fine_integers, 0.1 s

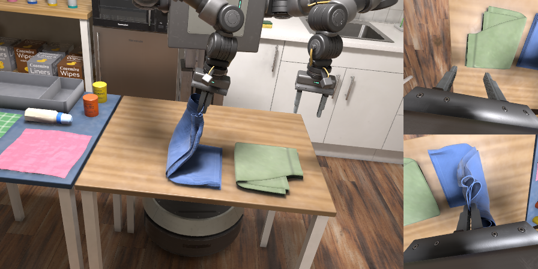R 475 -69 185, -3 -18 -98, -15 -97 18, 5. L 515 259 211, 0 0 -100, -31 -95 0, 62. Base. Camera 1491 -213 723, -84 12 -53, 9 99 9
47451,-6876,18465,29504,-2196,-192,450,51528,25903,21121,-31024,4899,25,6155,0,0,0

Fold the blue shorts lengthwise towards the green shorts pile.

47871,-4040,16941,29157,-2166,-262,0,51533,25817,21117,-31021,4898,34,6155,-1,0,4
